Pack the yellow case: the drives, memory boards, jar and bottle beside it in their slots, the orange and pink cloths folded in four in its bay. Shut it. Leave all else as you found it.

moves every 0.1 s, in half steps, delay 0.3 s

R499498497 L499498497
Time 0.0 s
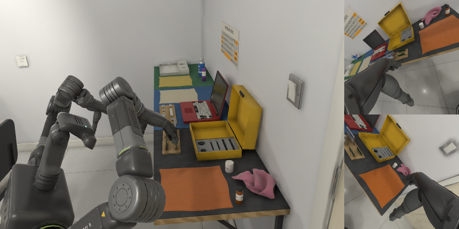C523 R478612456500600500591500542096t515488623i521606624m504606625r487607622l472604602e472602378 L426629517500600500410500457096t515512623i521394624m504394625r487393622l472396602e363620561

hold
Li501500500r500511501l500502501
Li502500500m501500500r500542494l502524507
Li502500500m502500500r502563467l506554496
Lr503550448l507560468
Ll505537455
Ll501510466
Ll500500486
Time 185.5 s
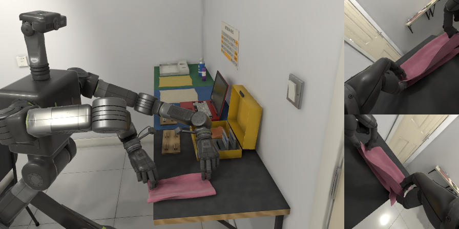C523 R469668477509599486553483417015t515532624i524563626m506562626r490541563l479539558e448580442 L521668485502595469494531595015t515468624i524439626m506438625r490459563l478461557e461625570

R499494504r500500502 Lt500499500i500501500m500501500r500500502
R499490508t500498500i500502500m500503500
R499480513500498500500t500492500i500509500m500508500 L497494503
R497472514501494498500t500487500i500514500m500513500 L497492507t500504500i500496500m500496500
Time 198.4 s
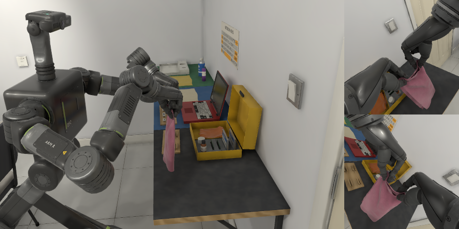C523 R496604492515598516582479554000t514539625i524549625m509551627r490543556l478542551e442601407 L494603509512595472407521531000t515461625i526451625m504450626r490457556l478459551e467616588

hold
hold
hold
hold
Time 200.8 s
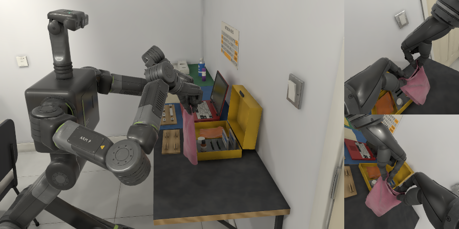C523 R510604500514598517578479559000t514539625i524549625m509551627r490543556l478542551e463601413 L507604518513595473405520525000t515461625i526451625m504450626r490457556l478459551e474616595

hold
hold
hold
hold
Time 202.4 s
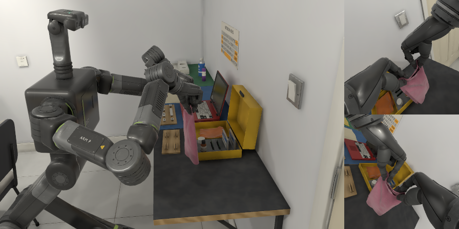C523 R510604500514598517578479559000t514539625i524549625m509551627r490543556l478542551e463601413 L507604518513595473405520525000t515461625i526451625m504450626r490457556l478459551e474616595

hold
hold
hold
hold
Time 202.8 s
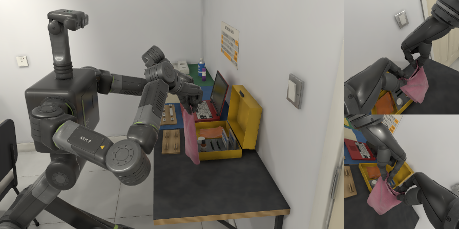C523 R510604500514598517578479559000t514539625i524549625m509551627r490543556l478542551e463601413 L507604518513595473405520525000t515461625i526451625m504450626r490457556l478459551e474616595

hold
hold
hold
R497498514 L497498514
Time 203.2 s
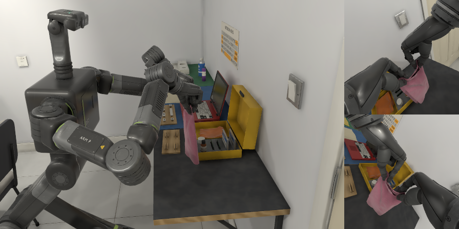C523 R510604500514598517578479559000t514539625i524549625m509551627r490543556l478542551e463601413 L507604518513595473405520525000t515461625i526451625m504450626r490457556l478459551e474616595

R496500531502502501500 L497500533
R494502562501504503500 L498502564500502500500
R493504586501506503500 L496504589499502502500
R493506603501506503500 L496506606501502503500
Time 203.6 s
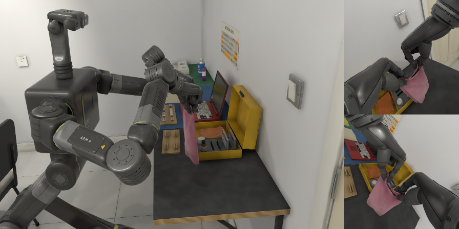C523 R510604502514598517578479559000t514539625i524549625m509551627r490543556l478542551e464601413 L506604519513595473405520525000t515461625i526451625m504450626r490457556l478459551e474616596

R492506607503506503500 L496506611501502503500
R491506608502506505500 L497506613
R492506611505506504500 L496506617501502503500
R491506613505506504500e525496605 L495506619501502503500
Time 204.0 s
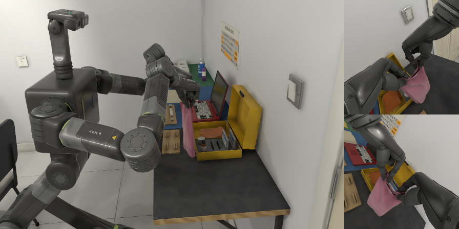C523 R509605518512598517581480556000t514539625i524549625m509551627r490543556l478542551e470599425 L506605536512596473405519526000t515461625i526451625m504450626r490457556l478459551e467619609

R492508611505506504500e518498604 L498506618
R499508605504506501500e512496600 L505508612502502501500
R511510595504506500500e505496588 L513510602503502499500
R532512571507506494500e501494563 L533512578503500493500
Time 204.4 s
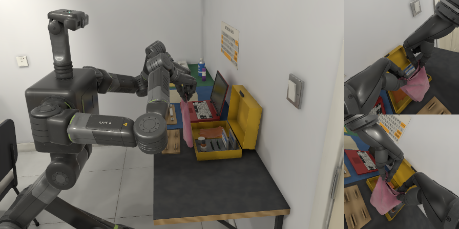C523 R507607541509598519584482552000t514539625i524549625m509551627r490543556l478542551e476597444 L505607559510596473405518527000t515461625i527451625m504450626r490457556l478459551e453621626

R553516550508504490500e500484532 L553516556503498486500m501509495
R571516527510504487500e501472509 L569518532503498482500
R578518514510502485500e502468501 L578518521503498482500
R582518509510502487500e500468500 L583518514503496482500
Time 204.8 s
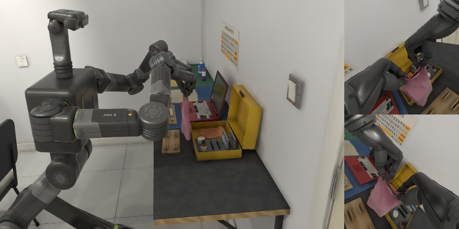C523 R510610559511597522585479548000t514539625i524549625m509551627r490543556l478542551e478596461 L510610578513596474406520528000t516460625i527450626m504450626r490457556l478459551e439621636

R583518508507502488500e499468513 L582518511502496484500
R582520505506502491500e498468521 L579522508
R577524501e497484523 L576526505
R573534495 L572536499501500496500
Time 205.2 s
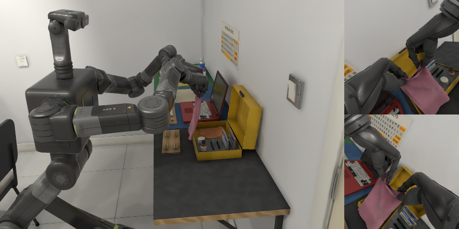C523 R526614564519594527584470545000t514539625i524549625m509551627r490543556l478542551e478591463 L525613583524594476409530527000t516460625i527450626m506450626r490457556l478459551e440625634

R569546493 L568546497
R565554494501500496500 L564554498501498496500
R562560495503502493500 L562558497500498494500
R559562493506502490500 L557560497503498488500
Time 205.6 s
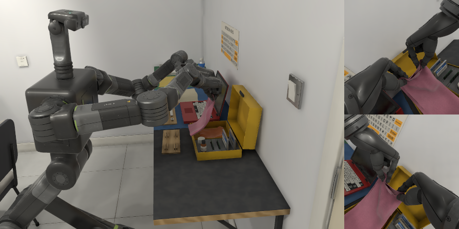C523 R541620565522593528583467544000t514539625i524549625m509551626r490543556l478542551e477587468 L540620585527593476410533527000t516460625i527450626m506450626r490457556l478459551e446627628

R553560491507502488500 L552560495505498483500
R541556489508502486500 L540556492508498486500
R524552488507502488500 L523552492509500493500
R496546490504502495500 L495544491505500504500
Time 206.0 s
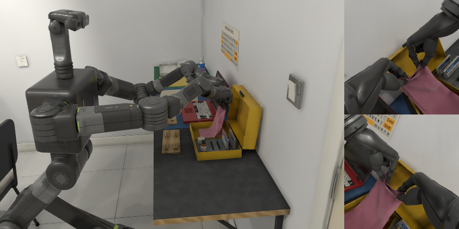C523 R553632566526592531582462543000t514539625i524549625m509551626r490543556l478542551e476595474 L553632585532592477411538527000t516460625i527450626m506450626r490457556l478459551e449631622

R470542490499500504500 L471540492502500512500
R448540490494498510500 L448540494497500514500
R437544490492498514500 L436542494494502510500
R435546491493498512500 L433548495493500508500
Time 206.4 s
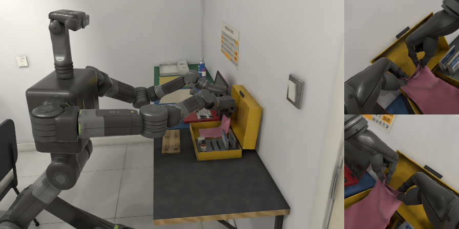C523 R556642566531589533580457541000t514539625i524549625m509551626r490543556l478542551e475602476 L556642585534592481412538528000t516460625i527450626m506450626r490457556l478459551e449636620

R439550491494500509500 L436548494
R445550491 L445548493497500501500
R454546490499500502500 L453544494
R461542491e490544483 L461540495
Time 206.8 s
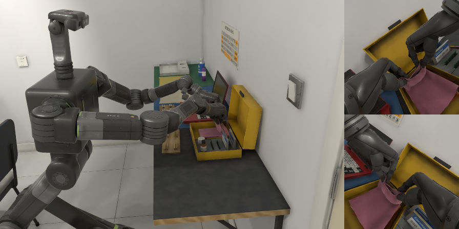C523 R544651565524593529583465544000t514539625i524549625m509551626r490543556l478542551e476606470 L544651584528593477410534526000t516460625i527450626m506450626r490457556l478459551e440639624

R469536492e488544487 L467534495
R478528491 L476526495
R486518492 L484518496
L491506496
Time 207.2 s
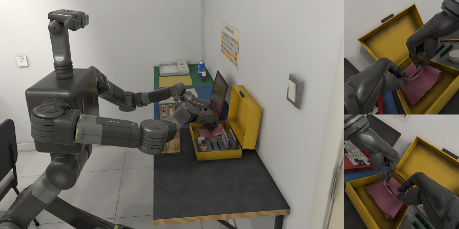C523 R536660565523593529583466544000t514539625i524549625m509551626r490543556l478542551e475612467 L535660584528593476410534526000t516460625i527450626m506450626r490457556l478459551e430643627

L495500496
hold
hold
Rt502519493i498491497m497491495l500500501 Lt500482493i494509496m500508495r500500501
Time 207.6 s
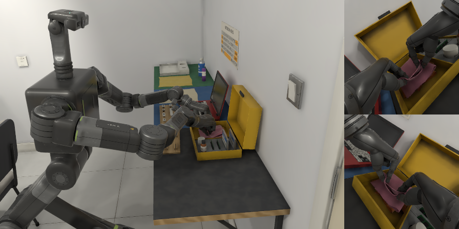C523 R533663564523593529583466544000t514539625i524549625m509551626r490543556l478542551e474617466 L532663584528593476410534526000t516460625i527450626m506450626r490457556l478459551e426644627

Rt502509496i499500499m498499497r500499502l501499503 Lt500492496i497502498m500500497r500501504l501502502
Rt501497498i500509500m499508498r500498507l501498507 Lt499504499i498492500m500491499r500502508l501502505
Rt501493499i500513501m499511499r500498508l500498504 Lt498509500i500489500m500489500r500501506l501502507
Rt500491500i500515500m499511500r500499506 Lt498511500i499490499m500489501l500501506
Ri500508499m499505500r500499503l500500502 Lt499507500i499494499m500495500r500500502
Rt500498500i499501499m500501500r500500502 Lt500502500i499499500m500499500r500500502
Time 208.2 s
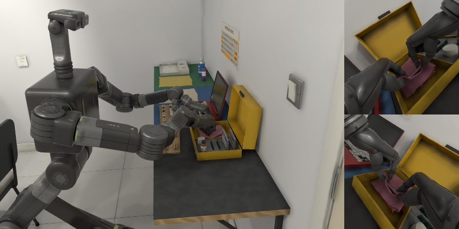C523 R533663564523593529583466544000t515539624i524552626m507553625r490541559l479540554e474617465 L532663584528593476410534526000t516460624i526446626m506447624r490459560l479460553e426644627

hold
R494496498t500497500i500502500m500503500l501500502 L495496496t500502500i500498500m500497500r500501501
R491494496t500497500 L491494496m500497500r500501501
R484488496 L484488498
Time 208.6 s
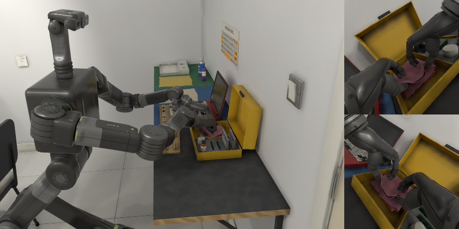C523 R533663564523593529583466544017t515531624i524563625m506563625r490540566l478539558e474617465 L532663584528593476410534526017t515469624i524437625m506437625r490459565l478461559e426644627

R478478495 L477478499
R474464496 L474464500
R475450492 L473450502
R474438490t500495500i500505500m500505500 L476438506t500506500i499494500m500495500
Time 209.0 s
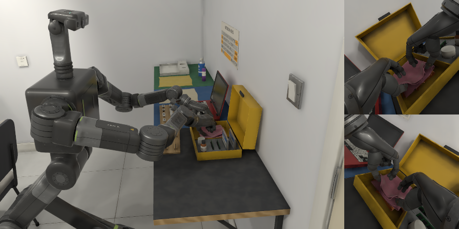C523 R531662563523593529583466544023t515528624i524565625m506566625r490540566l479539559e474617464 L531662583528593476410534526022t515471624i524435625m506435625r490460566l479461559e425644628

R474432485 L476432506
R468432477497502501500t500495500i500505500m500505500 L482426501501498498500t500502500i500498500m500498500
R464438462493504501500t500497500i500503500 L492424493503494499500m500501500
R455448441488506502500 L513422477504488495500
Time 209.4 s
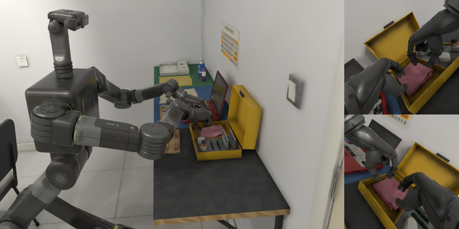C523 R527652562523593529583466544028t515526624i524568625m506568625r490540566l479539560e475613461 L526652584528593476410534526028t515474624i524432625m506432625r490460566l479461559e423641632

R453460419484508502500 L540422460505482493500
R453470401481512503500 L561420445506478490500
R460476391481512505500 L571420440508476490500
R468480386484512508500 L574422439508474490500
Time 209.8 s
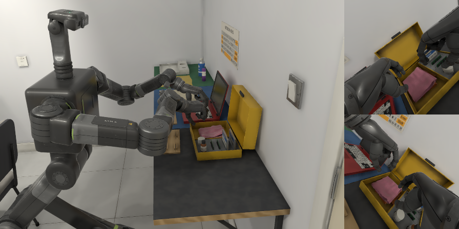C523 R519641553523594523585469543035t515522624i524572625m506572625r490540566l479539560e477606454 L526638582531593480409536522029t515475624i524432625m506432625r490460566l479461559e427636633

R479482381489512511500e479480414 L574420439509474489500
R487484378492514514500e472486413 L573424443509476489500
R493484379494514515500 L571430447508478490500
R494484381493512517500 L571444457506482491500
